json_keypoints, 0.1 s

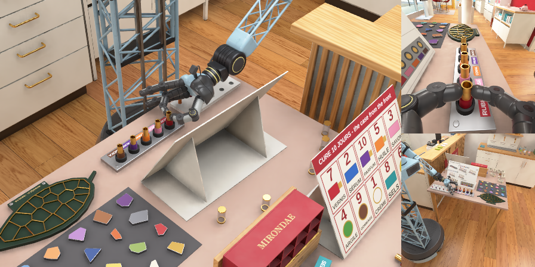R 469 -337 906, -2 -95 -32, -100 2 0, 11, tips 0 -20 158, 30 109 169, 0 14 161, -30 110 168. Base. Camera 1425 -1145 1982, -52 52 -68, 69 72 2
{"arm": {"points": [470.9, -223.2, 944.4, 484.5, -337.2, 906.2, 453.3, -336.7, 906.2], "thumb": [0.0, -20.3, 157.9], "index": [30.3, 109.4, 168.5], "middle": [0.0, 14.2, 160.5], "ring": [-30.3, 109.9, 167.9]}, "base": [0.0, 0.0, 0.000]}

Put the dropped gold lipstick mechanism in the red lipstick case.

{"arm": {"points": [470.8, -223.1, 941.5, 479.0, -337.0, 903.1, 459.0, -336.6, 903.1], "thumb": [0.0, -18.3, 156.9], "index": [30.3, 109.8, 168.3], "middle": [0.0, 11.4, 159.4], "ring": [-30.3, 110.0, 167.8]}, "base": [-0.1, 0.0, 0.000]}
